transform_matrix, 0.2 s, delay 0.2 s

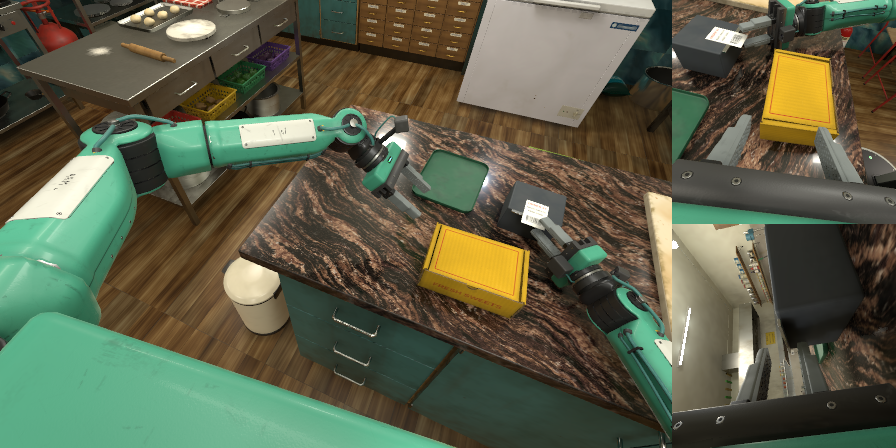R 694 -292 997, 83 56 0, 0 1 -100, 30. L 625 -10 1076, -11 -81 -57, -99 13 -1, 70. Base. Head 17 51. Camera 129 21 1570, 60 18 -78, 29 -96 0
right matrix: 0.560 -0.005 0.829 0.694 -0.828 0.009 0.560 -0.292 -0.010 -1.000 0.001 0.997; gripper: 0.030
left matrix: -0.081 -0.991 -0.106 0.625 -0.565 0.133 -0.815 -0.010 0.821 -0.006 -0.570 1.076; gripper: 0.070
base: 0.000 0.000 0.000
head: 0.291 0.887

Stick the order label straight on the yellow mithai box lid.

right matrix: 0.560 -0.005 0.828 0.694 -0.828 0.008 0.560 -0.292 -0.009 -1.000 0.000 0.997; gripper: 0.000
left matrix: -0.081 -0.991 -0.106 0.625 -0.565 0.133 -0.814 -0.010 0.821 -0.006 -0.570 1.076
